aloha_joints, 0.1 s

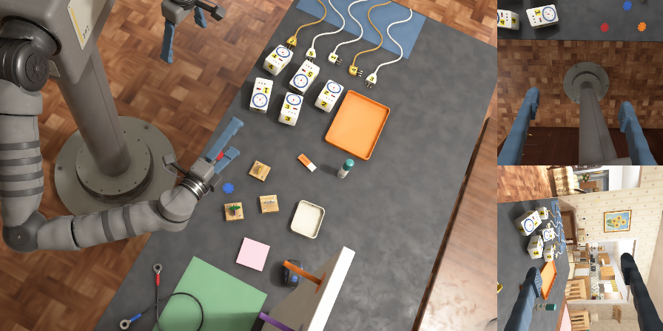R joints 18 57 -24 107 -58 50 -3, 526 -177 243, 35 93 -8, -4 10 99, 124. L joints 110 19 -82 118 -105 115 -139, 340 2 347, 0 0 -100, -36 -93 0, 124. Camera 592 -737 1390, -1 40 -92, 97 24 9
[1.918, 0.334, -1.426, 2.053, -1.828, 2.012, -2.420, 1.00, 0.308, 0.989, -0.420, 1.872, -1.013, 0.874, -0.053, 1.00]

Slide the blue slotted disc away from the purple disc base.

[1.917, 0.335, -1.426, 2.054, -1.828, 2.011, -2.420, 1.00, 0.518, 0.950, -0.624, 1.826, -1.235, 1.084, -0.252, 1.00]
